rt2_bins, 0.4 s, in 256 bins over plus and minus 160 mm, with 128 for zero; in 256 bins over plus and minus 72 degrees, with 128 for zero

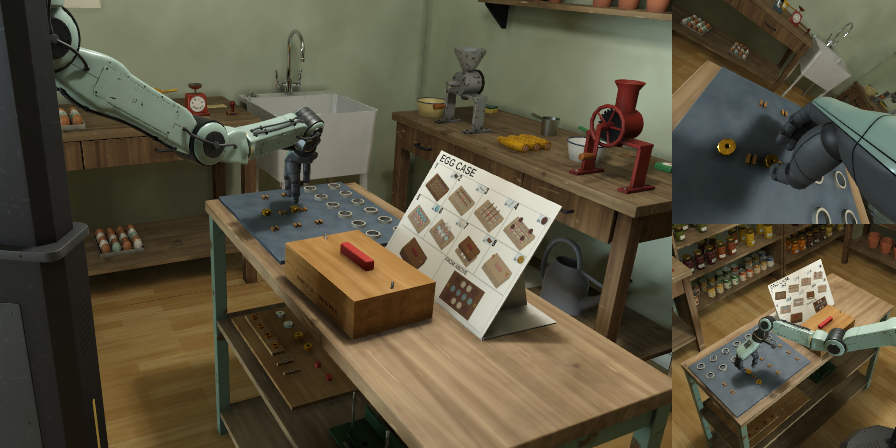R 739 -354 67, 0 -1 -100, 97 23 0, 33, tips 19 30 149, 31 82 150, 8 83 150, -13 48 80. Base. Camera -1001 -586 674, 93 6 -37, 8 -100 4

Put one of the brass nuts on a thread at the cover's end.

0 127 127 121 128 128 128 190 128 130 128 128 126 128 128 126 128 128 128 128 128 128 128
